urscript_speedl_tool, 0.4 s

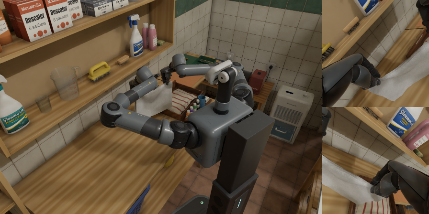R 28 855 1331, 0 100 0, -58 0 82, 0, tips 15 35 124, 24 51 125, 6 52 125, -14 43 56. L -140 858 1206, -1 100 -1, 59 0 -81, 0, tips 16 -37 124, 24 -53 126, 6 -53 125, -13 -47 121. Base. Camera 1969, 0 62 78, 100 0 0

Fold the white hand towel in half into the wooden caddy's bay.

speedl(in_tool([0.000, 0.000, 0.000, 0.00, 0.00, 0.00]), a=5) # right
rq_move(255) # right
set_thumb([0.000, 0.000, 0.000]) # right
set_index([0.000, 0.000, 0.000]) # right
set_middle([0.000, 0.000, 0.000]) # right
set_ring([0.000, 0.000, 0.000]) # right
speedl(in_tool([0.000, 0.000, 0.000, 0.00, 0.00, 0.00]), a=5) # left
rq_move(255) # left
set_thumb([0.000, 0.000, 0.000]) # left
set_index([0.000, 0.000, 0.000]) # left
set_middle([0.000, 0.000, 0.000]) # left
set_ring([0.000, 0.000, 0.000]) # left
set_base([0.000, 0.000, 0.000])
